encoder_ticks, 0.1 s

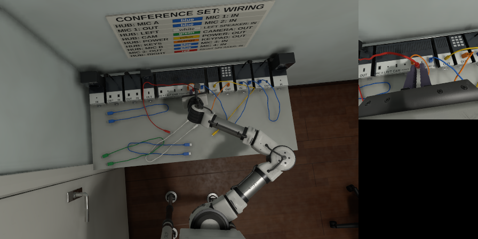R joints 54 94 -98 122 52 -68 66, 784 53 140, 62 3 -79, 18 -98 11, 10. Torso joints 672. Base. Camera 489 109 1319, 13 1 -99, 4 -100 0
2659,3117,932,3435,2638,1275,2795,10,672,0,0,2048

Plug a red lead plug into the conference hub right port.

2682,3044,902,3407,2565,1330,2824,0,673,0,0,2048
